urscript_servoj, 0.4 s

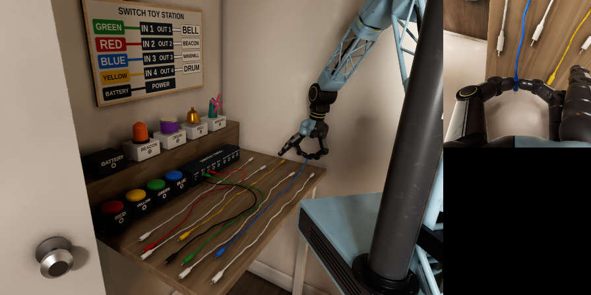R joints 21 36 18 110 -11 31 -54, 704 -59 57, 9 7 -99, 56 82 11, 3, tips 0 -16 160, 30 109 169, 0 11 160, -30 107 170. Torso joints 438. Base. Camera -346 504 528, 92 -17 -35, -18 -98 0
servoj([0.3684, 0.6313, 0.3094, 1.9165, -0.1936, 0.5387, -0.9369])
rq_move(249)
set_thumb([0.000, -0.016, 0.160])
set_index([0.030, 0.109, 0.169])
set_middle([0.000, 0.011, 0.160])
set_ring([-0.030, 0.107, 0.170])
set_torso([0.438])
set_base([0.000, 0.000, 0.0000])

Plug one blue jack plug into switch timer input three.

servoj([0.5540, 0.6143, 0.5193, 1.9233, -0.1469, 0.6086, -1.2820])
rq_move(255)
set_thumb([0.000, 0.009, 0.140])
set_index([0.030, 0.103, 0.172])
set_middle([0.000, -0.026, 0.129])
set_ring([-0.030, 0.097, 0.176])
